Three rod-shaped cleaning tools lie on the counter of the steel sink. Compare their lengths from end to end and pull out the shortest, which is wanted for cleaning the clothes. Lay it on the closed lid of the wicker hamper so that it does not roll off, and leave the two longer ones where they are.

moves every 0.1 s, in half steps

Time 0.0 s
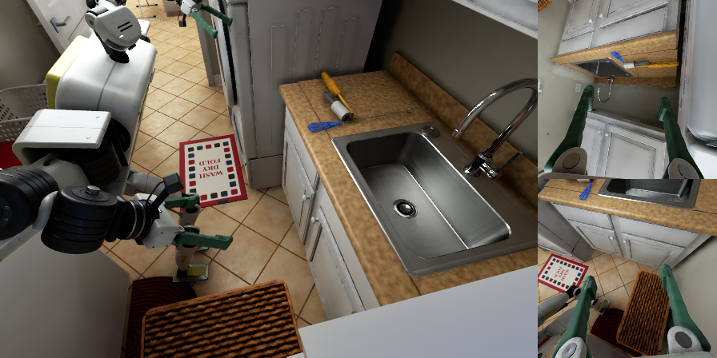C550 R466626324549576543566500425124e362592264 L452603537582550471533501594124e318589575

hold
hold
L504500500
L510500499499500497500
L517498499498498496500
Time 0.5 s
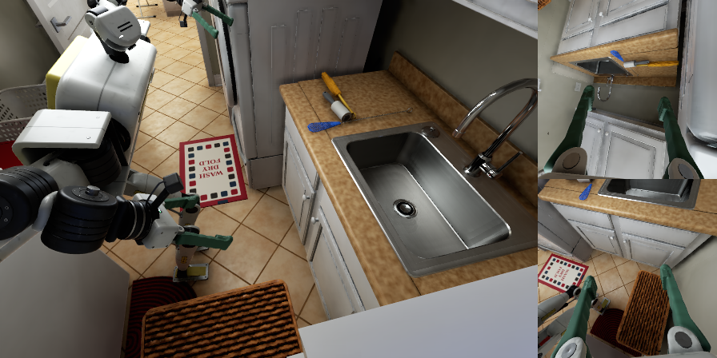C550 R466626324549576543566500425124e362592264 L454603537582549471533501594124e319589575

L523498500498498496500
L531498500498498496500
L536500498496498495500
L540500499495496492500
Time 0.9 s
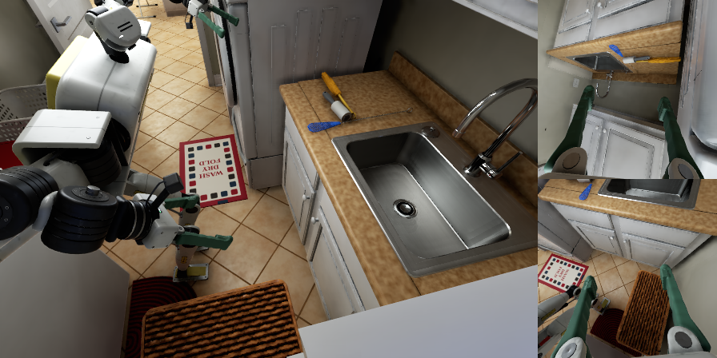C550 R466626324549576543566500425124e362592264 L461602537584545471532502595124e324589579

L546498497494496491500
L550498495492496490500
L555502494491494492500
L558502493491492492500
